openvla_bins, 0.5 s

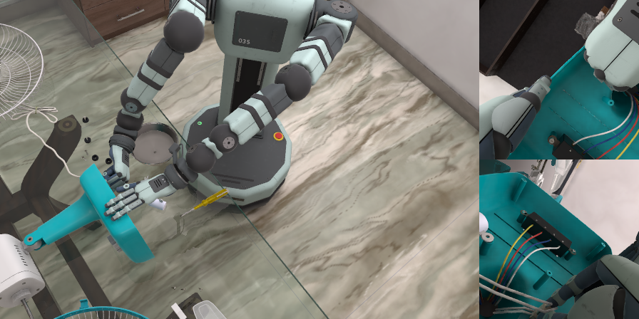R -350 78 1062, -72 68 -13, 65 60 -47, 0, tips 13 32 104, 14 46 106, 5 38 52, -8 37 46. L -249 117 1036, -47 67 58, 70 -11 70, 26, tips 47 -87 62, 23 -121 81, 3 -130 85, -15 -122 82. Camera 1133, 11 -50 -86

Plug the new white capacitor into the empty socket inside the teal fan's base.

125 130 128 128 128 128 0 128 128 128 128 128 128 128 128 128 128 128 128 128 128 128 128 128 128 75 128 128 128 127 128 128 128 128 128 128 128 128
